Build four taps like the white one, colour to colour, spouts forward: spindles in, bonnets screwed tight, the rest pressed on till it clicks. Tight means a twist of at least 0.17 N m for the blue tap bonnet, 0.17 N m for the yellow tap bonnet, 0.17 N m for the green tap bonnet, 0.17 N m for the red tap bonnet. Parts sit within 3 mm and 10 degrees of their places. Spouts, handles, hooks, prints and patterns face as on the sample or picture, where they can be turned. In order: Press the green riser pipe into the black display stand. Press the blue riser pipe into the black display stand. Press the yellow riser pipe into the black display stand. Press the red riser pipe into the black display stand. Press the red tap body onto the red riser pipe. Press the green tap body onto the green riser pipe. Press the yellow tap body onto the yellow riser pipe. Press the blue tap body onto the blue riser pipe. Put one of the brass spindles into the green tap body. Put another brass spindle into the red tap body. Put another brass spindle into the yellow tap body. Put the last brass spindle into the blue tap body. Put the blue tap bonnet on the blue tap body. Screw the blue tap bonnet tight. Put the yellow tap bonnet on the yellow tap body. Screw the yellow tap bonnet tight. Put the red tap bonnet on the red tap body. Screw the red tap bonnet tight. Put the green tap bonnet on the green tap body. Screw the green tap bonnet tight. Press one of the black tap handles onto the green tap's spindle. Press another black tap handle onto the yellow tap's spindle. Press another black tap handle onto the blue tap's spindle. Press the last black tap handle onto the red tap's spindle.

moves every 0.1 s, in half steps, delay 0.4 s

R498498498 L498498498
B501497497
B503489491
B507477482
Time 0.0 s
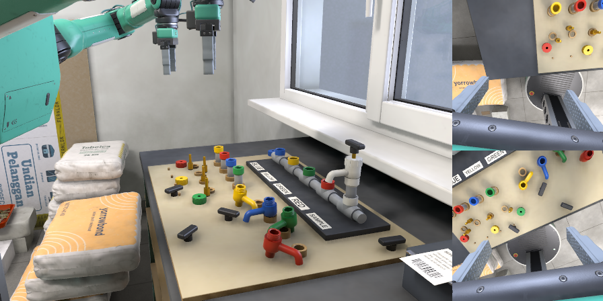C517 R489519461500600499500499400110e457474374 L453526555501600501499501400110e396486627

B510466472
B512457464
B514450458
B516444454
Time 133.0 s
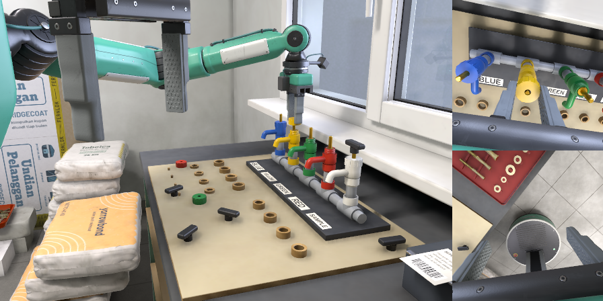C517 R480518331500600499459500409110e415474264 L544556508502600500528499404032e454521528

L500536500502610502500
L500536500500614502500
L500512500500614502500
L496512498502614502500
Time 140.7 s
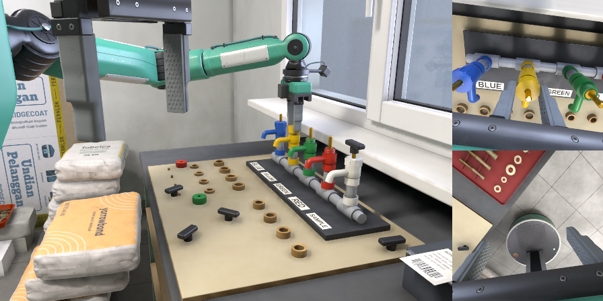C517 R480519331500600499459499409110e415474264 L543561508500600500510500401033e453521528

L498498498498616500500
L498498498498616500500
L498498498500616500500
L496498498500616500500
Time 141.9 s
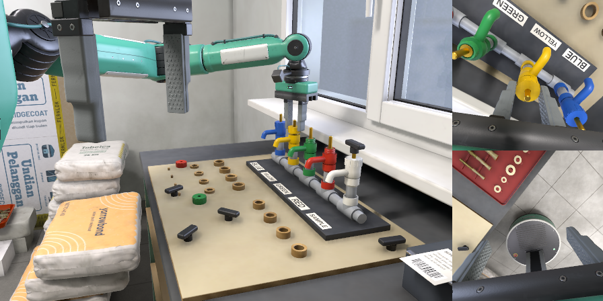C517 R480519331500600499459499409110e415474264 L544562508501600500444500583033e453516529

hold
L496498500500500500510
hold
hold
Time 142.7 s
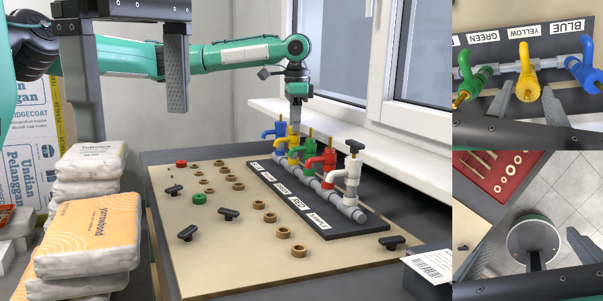C517 R480519331500600499459499409110e415474264 L544562507500600499502501600043e453516529

L498496498500384498500
L498496498500382498500
L496498500500382500500
L496498500500384500500
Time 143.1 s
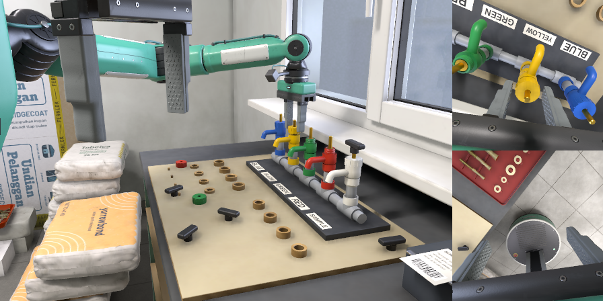C517 R480519331500600499459499409110e415474264 L544562508500600500444500583043e453517529

L498496500500384500500
L496496500500384500500
L496498500500384500500
L496498500500382500500e507506495
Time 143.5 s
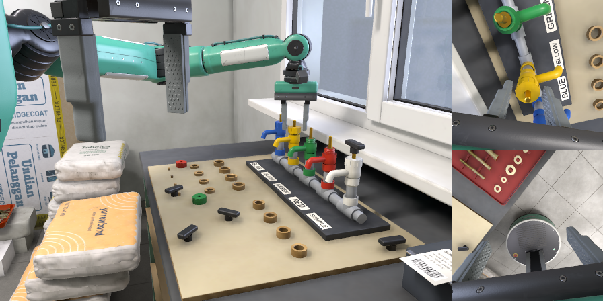C517 R480519331500600499459499409110e415474264 L544562507501600500400501508043e453518529

L496498498500382500500
L496496498500384500500
L496498500500384500500
L498496500500384500500
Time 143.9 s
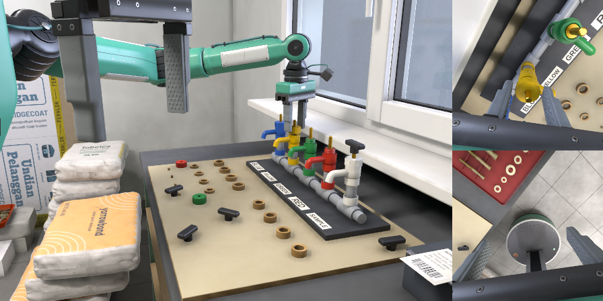C517 R480519331500600499459499409110e415474264 L544562507500600500431500428043e453519528

L496498500500384500500
L496498500500382500500
L496498500500382500500
L498496498500384498500
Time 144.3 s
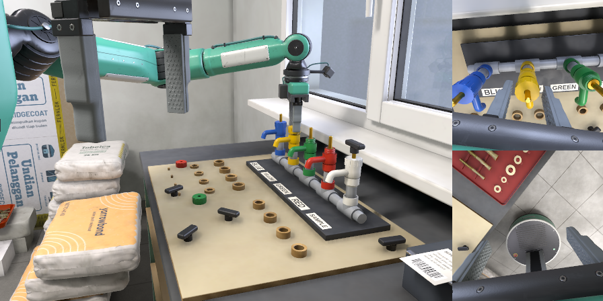C517 R480519331500600499459499409110e415474264 L544562508500600500513500401043e453520528

L496496498500384498500e504506496
L496498498500384500500
L496498500500384500500
L496498500500384500486
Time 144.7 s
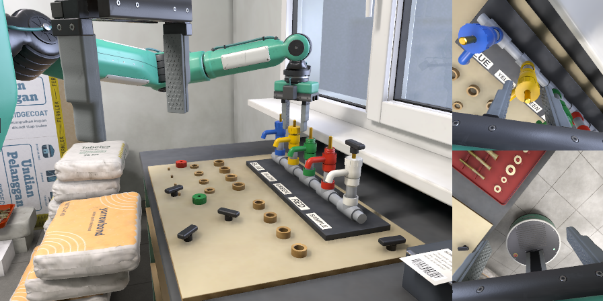C517 R480519331500600499459499409110e415474264 L544562508500600500586500449043e453522527

L496496500500414500500
L498498498500462500500
hold
hold
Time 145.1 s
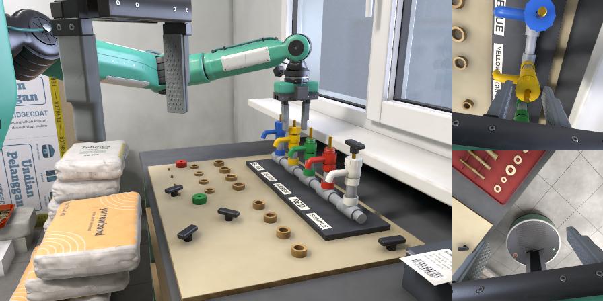C517 R480519331500600499459499409110e415474264 L544562507500600500594500534043e454524527

L496498500500530498500
L496498500500578498500
L496498500500608500500
L498498500500616500500
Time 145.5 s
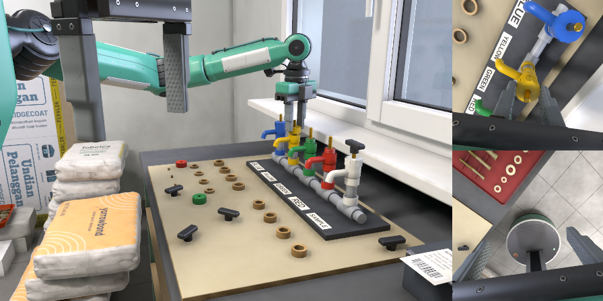C517 R480518331500600499459499409110e415474264 L544562508500600500581500559033e454526526

L498498500500618500500
L498498500500618498500
L498498500500616498500
L498498498500616500500
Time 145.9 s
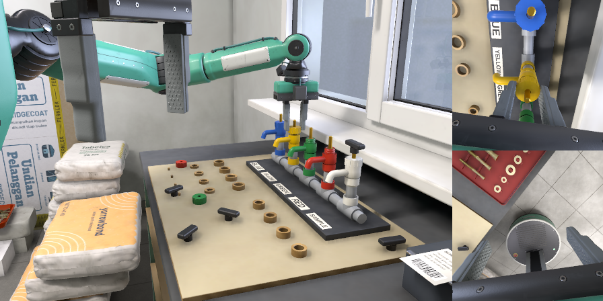C517 R480519331500600499459499409110e415474264 L544562507500600500600500502033e453524527

L498498498500616500500
L498498498498618498500
L498498500498618498500
L498498498500616500500
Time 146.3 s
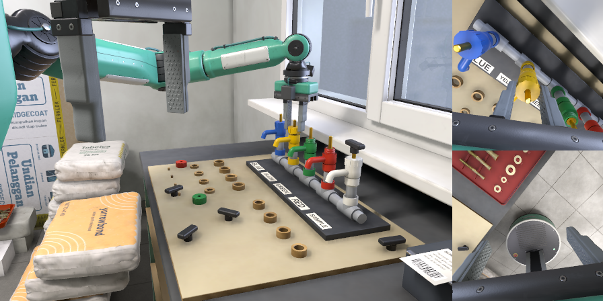C517 R480519331500600499459499409110e415474264 L544562508500600500564500423033e453522527

L498498498500616500500
L498498498498618500500
L498498498498618500500
L498498498500616500500
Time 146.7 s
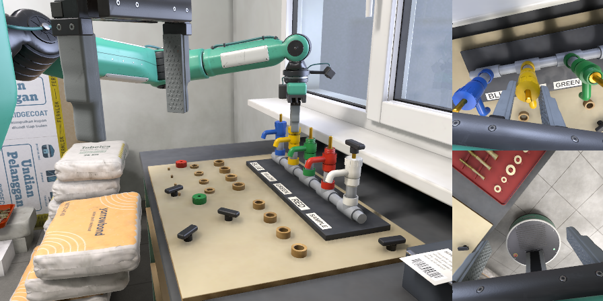C517 R480519331500600499459499409110e415474264 L544562508500600500480500402033e453520528

L496498498500616500500
L496498498500618500500
L496498498500618500500
L496498498500616500500
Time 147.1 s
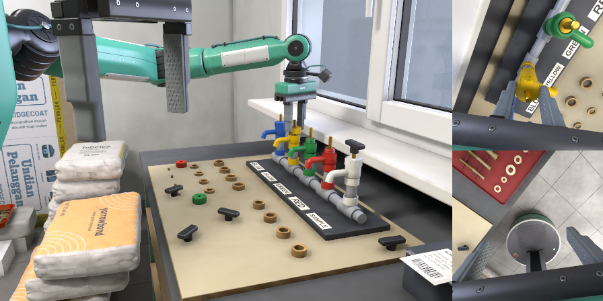C517 R480519331500600499459499409110e415474264 L544562508500600500411500454033e453519528

L496498498500616500500
L496498498500618500500
L496498498500618502500
L496498500500616502500
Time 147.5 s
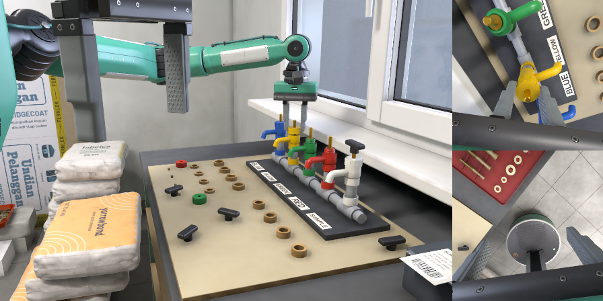C517 R480519331500600499459499409110e415474264 L544562508501600500409501541033e453518529

L496498500500586500500
L496498500500538500500
hold
hold
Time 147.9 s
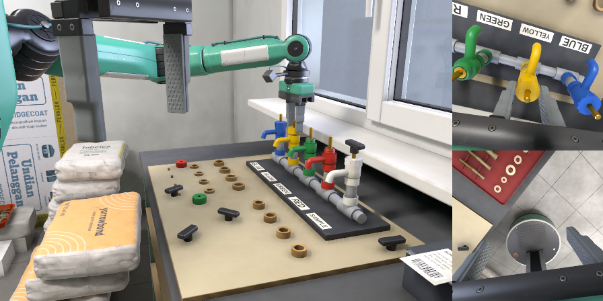C517 R480519331500600499459499409110e415474264 L544562507500600500474500597033e453517529

L496496500500500500510
hold
hold
hold
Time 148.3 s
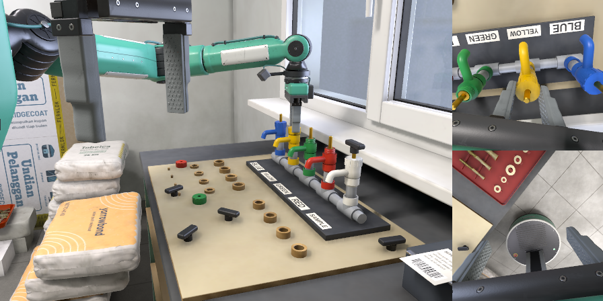C517 R480519331500600499459499409110e415474264 L544562507500600500502500600033e453517529

L498498498502490498500e502498498
L498498498500448498500
L496496500500408500500
L496498500500394500500
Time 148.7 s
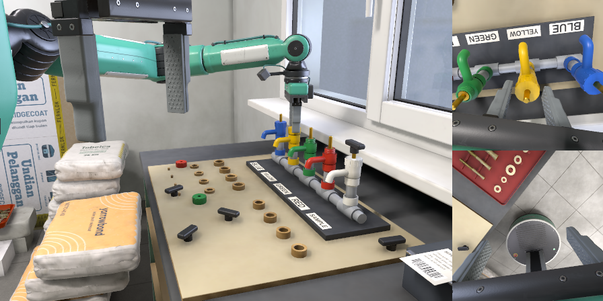C517 R480519331500600499459499409110e415474264 L544562508500600500502500600043e453517529

L496498498500390500500
L496498500500390500500
L498496500500390500500
L498496500500390500500
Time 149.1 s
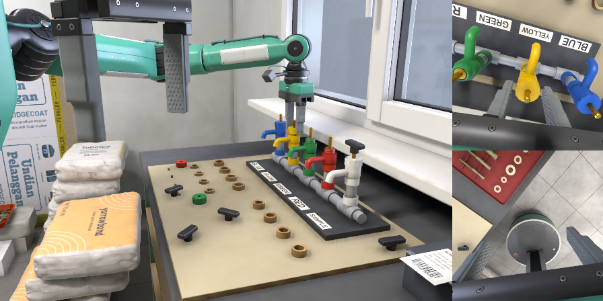C517 R480519331500600499459499409110e415474264 L544562507501600500456500590043e453516529

L496498500500390500500
L496498500500390500500
L496496500500390500500
L496498500500390500500
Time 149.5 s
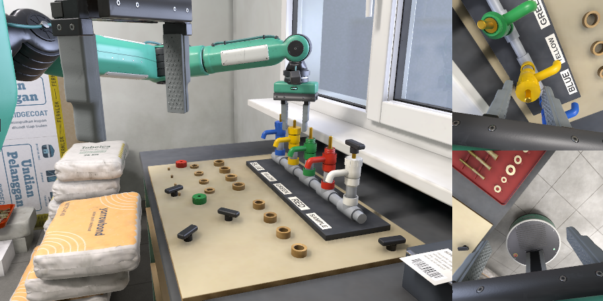C517 R480519331500600499459499409110e415474264 L544562507500600500404500527043e453517529

L496498498500390500500
L496498498500390500500
L498496498500390500500
L498496500500390500500e507506495
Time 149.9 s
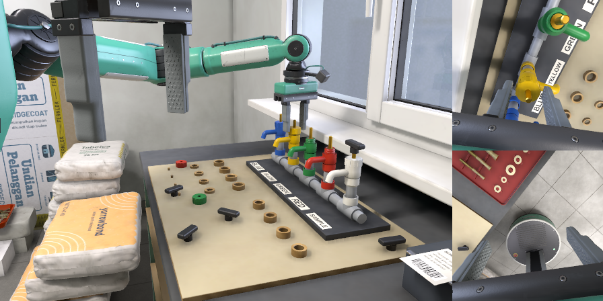C517 R480519331500600499459499409110e415474264 L544562508500600500416500446043e453519528

L496498500500390500500
L496496500500390500500
L496498498500390500500
L496498500500390500500
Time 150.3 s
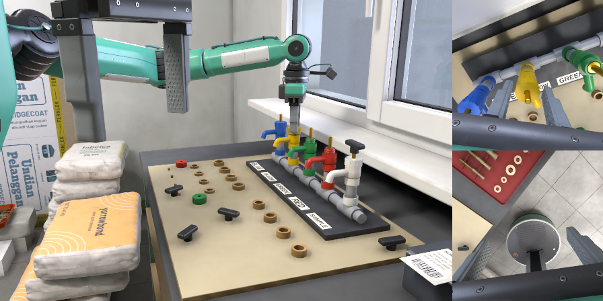C517 R480519331500600499459499409110e415474264 L544562507500600500484500401043e453520528

L496496500500390500500
L496496500500390500500
L496498498500390500500
L496498498500390500500
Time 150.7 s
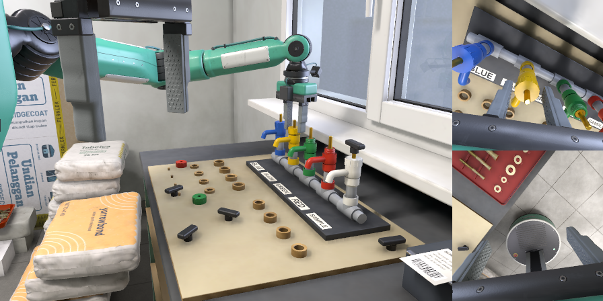C517 R480519331500600499459499409110e415474264 L544562507500600500563500422043e453521528

L498498500502400500483
L498498500502440500500
hold
L496496498500498498500
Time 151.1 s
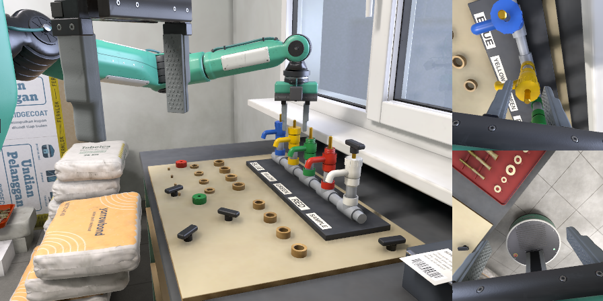C517 R480519331500600499459499409110e415474264 L544562507500600499600500496043e453523527

L496496498500512498500
L496496500500552500493
L498496500500592500500
L498496500500610500500
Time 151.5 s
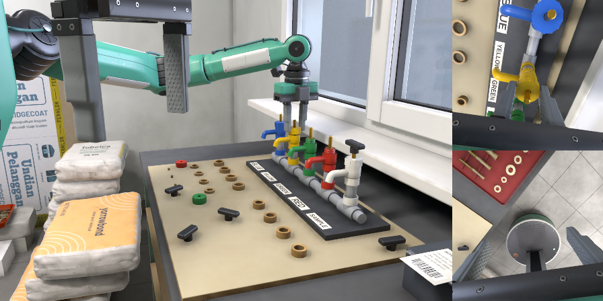C517 R480519331500600499459499409110e415474264 L544562508500600500595500532032e454525526

L498496500500612500500
L498496500498612500500
L498496500498612500500
L498496498500612498500
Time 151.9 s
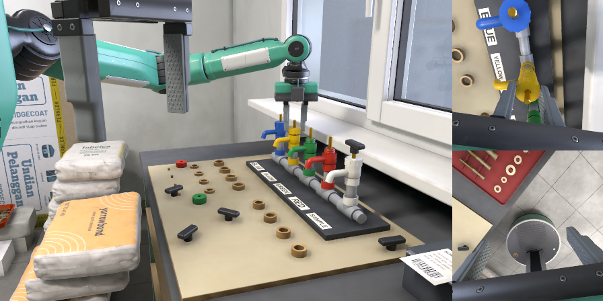C517 R480519331500600499459499409110e415474264 L544562508500600500599500485032e453524527

L498496498500612498500
L498496498500612500500
L498496498500612500500
L498496498498612498500
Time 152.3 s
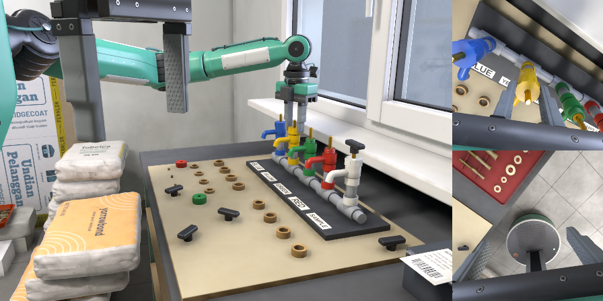C517 R480519331500600499459499409110e415474264 L544563508500600500553500415032e453522527

L498496498498612500500
L498496498500612500500
L498496498500614500500
L498496498500614500500
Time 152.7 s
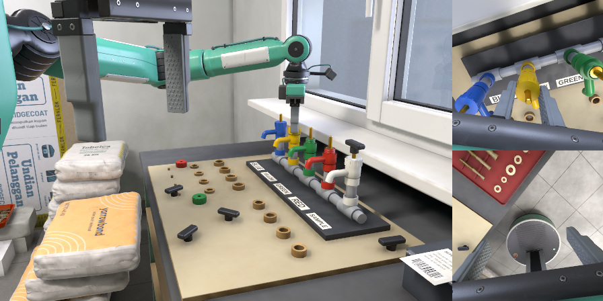C517 R480519331500600499459499409110e415474264 L544563508500600500471500404032e453520528

L496496498500612500500
L496496498500612500500
L496496498500612500500
L496496498500612500500
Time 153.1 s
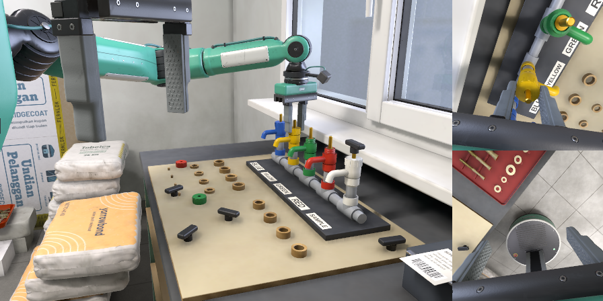C517 R480519331500600499459499409110e415474264 L544563508500600500408500460032e453519528

L496496498500608500500
L496496498500592500500e506498497
L496496500500576500500
L496496500500570500500
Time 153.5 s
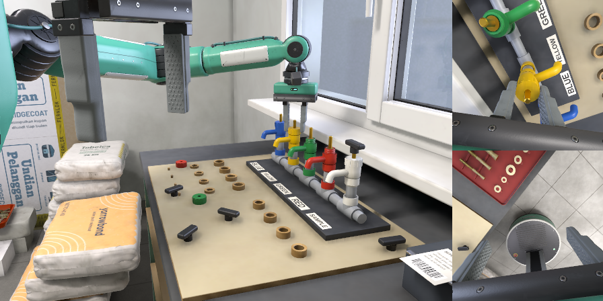C517 R480519331500600499459499409110e415474264 L544563508501600500410501543032e453518529

L496496498502562500500
L496496498502536500500
hold
L496496500
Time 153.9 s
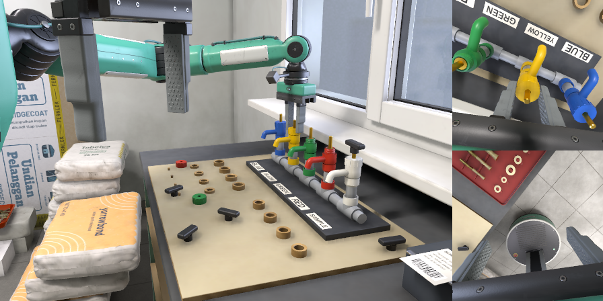C517 R480519331500600499459499409110e415474264 L544563507501600499456501590032e452516529

hold
hold
hold
hold
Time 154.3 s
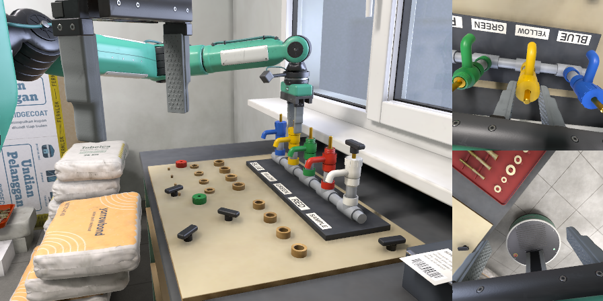C517 R480519331500600499459499409110e415474264 L544563507501600500478501597032e452516529

hold
L496494500502528500500
L496494500502550500500
L496494500502536500500
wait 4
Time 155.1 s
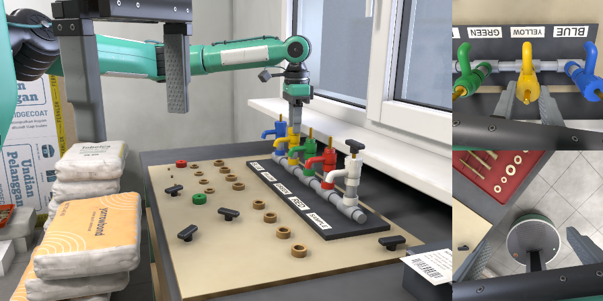C517 R480519331500600499459499409110e415474264 L544563507500600500496500600032e452516529

hold
L496492500
hold
hold
L496492500500500500510
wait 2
L496500500
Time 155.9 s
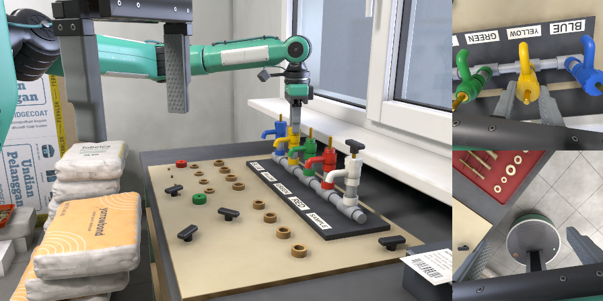C517 R480519331500600499459499409110e415474264 L544563507500600500502500600032e453516529

L496500500500476500500
L496498500500434500500
L496498500500404500500
L496498498502394500500
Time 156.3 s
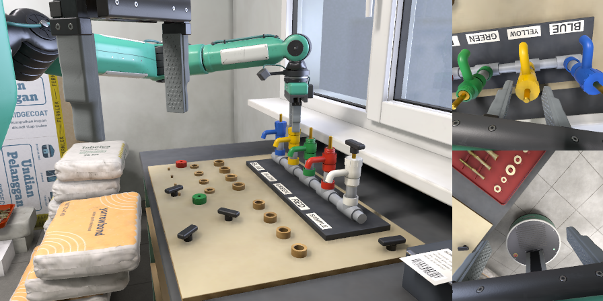C517 R480518331500600499459499409110e415474264 L544562508500600500502500600042e453516529

L498498498502392500500
L498498500500394498500
L496496502500394498500
L496494500500392500500
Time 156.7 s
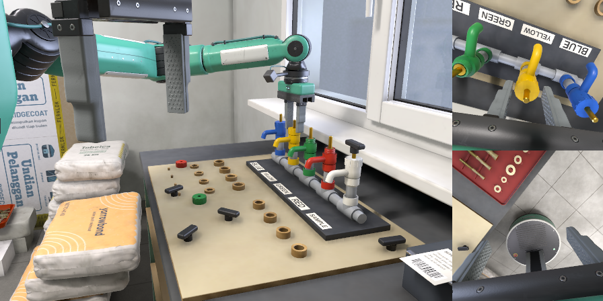C517 R480519331500600499459499409110e415474264 L543562508500600500450500587042e452517529

L496498498500392500500e507506495
L498498498500394500500
L498496500500394500500
L496498500500394500500
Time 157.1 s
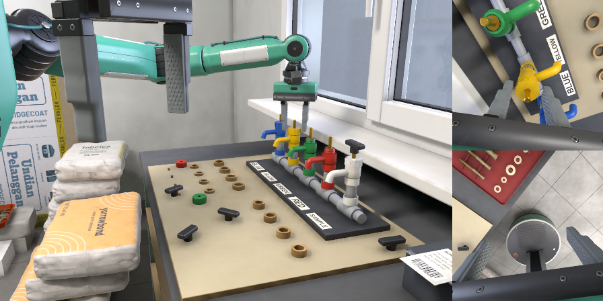C517 R480519331500600499459499409110e415474264 L544562508501600500403501523042e452517529

L496498500500394500500
L496496500500392500500
L496496500500416500484
L496498498500462500500
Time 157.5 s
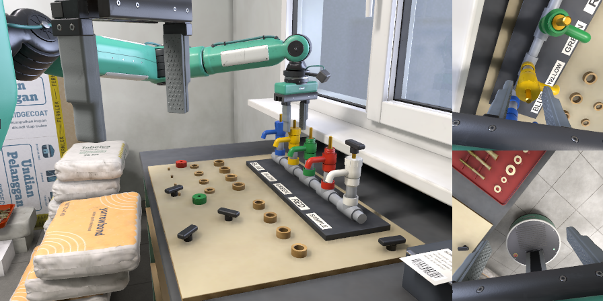C517 R480519331500600499459499409110e415474264 L544562508500600500417500445042e453518529

hold
hold
L496498500500524500500
L496498500500568500492
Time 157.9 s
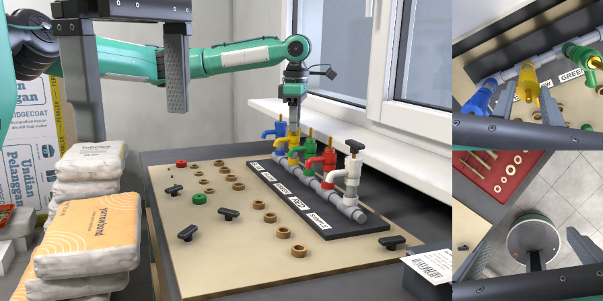C517 R480519331500600499459499409110e415474264 L544562508500600500470500405033e453519528

L496498500498600500500
L496498500500610500500
L496498498500610500500
L496498500500608500500
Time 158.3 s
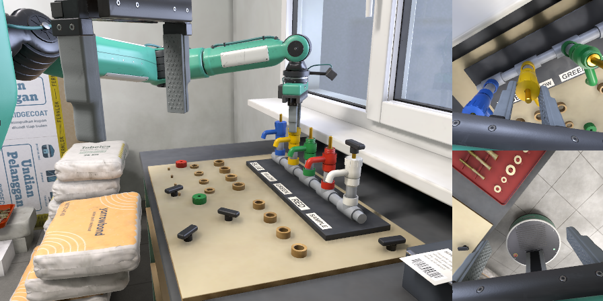C517 R480519331500600499459499409110e415474264 L544562508500600500457501410033e453519528

L496498500500610502500
L496498500500610502500
L496498500500610500500
L496498500500610500500
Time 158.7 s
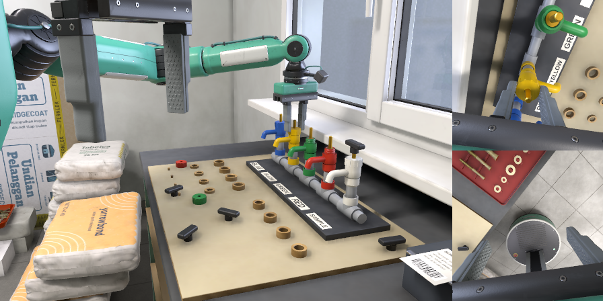C517 R480519331500600499459499409110e415474264 L544562508501600500404501471033e453518529

L496498500502600502500
L496498500502582502500
L496498500500572500500
L496498500500570500500
